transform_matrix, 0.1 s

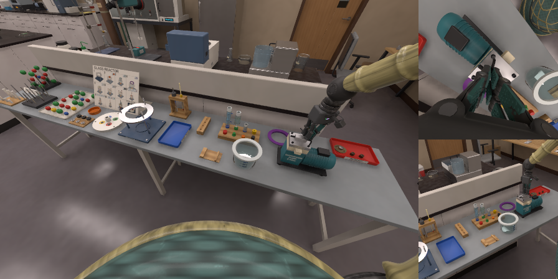R 638 -459 204, 5 3 -100, -11 99 2, 4. Base. Head 0 46. Camera 131 0 691, 70 0 -72, 0 -100 0
matrix: -0.993 -0.110 0.048 0.638 -0.109 0.994 0.030 -0.459 -0.051 0.024 -0.998 0.204; gripper: 0.004
base: 0.000 0.000 0.000
head: 0.001 0.801

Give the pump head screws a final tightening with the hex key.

matrix: -0.950 0.309 0.054 0.636 0.309 0.951 0.000 -0.476 -0.051 0.016 -0.999 0.203; gripper: 0.000
